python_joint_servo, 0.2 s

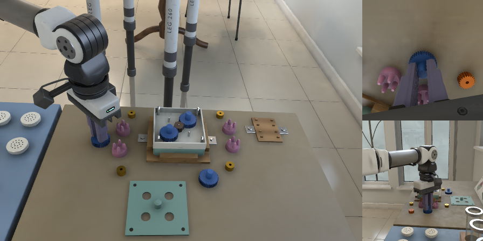R joints 31 96 -89 110 -84 89 -77, 663 198 27, -1 0 -100, -39 -92 0, 13. Torso joints 515. Base. Camera 1017 473 489, -70 -19 -69, -34 94 8
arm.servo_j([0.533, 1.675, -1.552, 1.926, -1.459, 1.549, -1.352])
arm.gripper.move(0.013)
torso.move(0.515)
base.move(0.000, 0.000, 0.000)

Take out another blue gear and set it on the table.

arm.gripper.move(0.025)
